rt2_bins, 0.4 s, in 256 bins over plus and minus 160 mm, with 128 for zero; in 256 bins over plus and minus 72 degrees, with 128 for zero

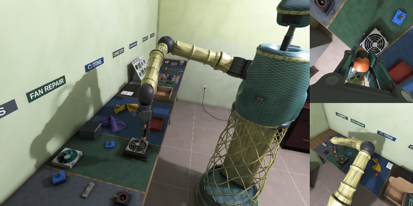R 775 -412 233, 1 0 -100, -55 -83 0, 31. Base. Camera 1353 160 858, -66 -58 -48, -68 73 6

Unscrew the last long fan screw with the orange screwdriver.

0 128 128 135 128 128 96 255 128 128 128
